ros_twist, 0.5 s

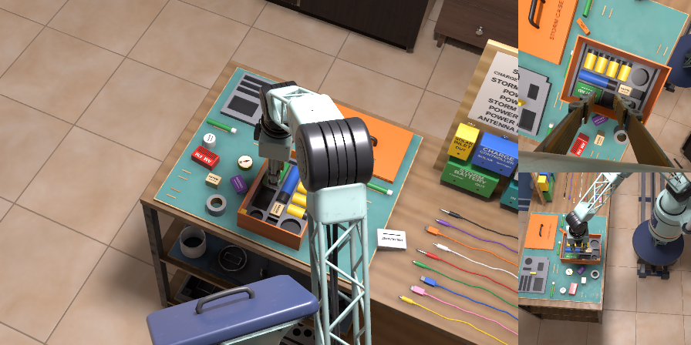R 740 257 940, 5 -2 -100, -100 4 -6, 47. Base. Camera -346 174 2612, 54 6 -84, 18 -98 4

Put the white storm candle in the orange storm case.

twist: {linear: {x: 0.121, y: 0.168, z: -0.022}, angular: {x: 0.32, y: 0.21, z: 0.56}}
gripper: {position: 0.055}
cmd_vel: {linear: {x: 0.000, y: 0.000}, angular: {z: 0.000}}
